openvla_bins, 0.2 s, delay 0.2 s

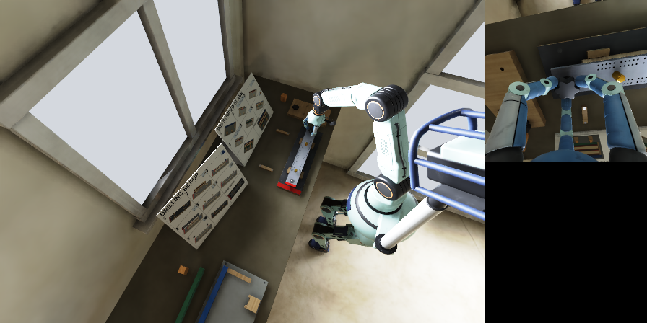R 390 -180 1404, 4 48 88, -89 41 -19, 32, tips 0 -23 146, 22 12 146, -21 12 146. Base. Camera 1238, -3 -47 -88

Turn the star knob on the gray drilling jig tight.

128 128 128 130 171 208 31 128 128 128 128 128 128 128 128 128 128 128 128
